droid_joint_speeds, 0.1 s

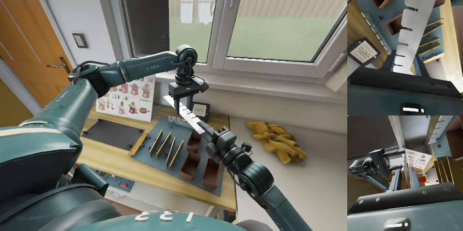R joints 29 17 -55 114 -156 24 -80, 435 128 1005, 49 87 0, 2 -2 -100, 21. L joints 90 46 -80 94 -89 100 -72, 493 232 1010, 0 0 -100, -87 50 0, 47. Torso joints 386. Base. Head 31 39. Camera 103 44 1325, 67 40 -63, 51 -86 0

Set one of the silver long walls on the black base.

[0.03, -0.02, -0.01, -0.01, 0.00, 0.02, 0.01, 1.00, 0.00, 0.00, 0.00, 0.00, 0.00, 0.00, 0.00, 0.67, 0.001, 0.000, 0.000, 0.00, 0.00, 0.00]
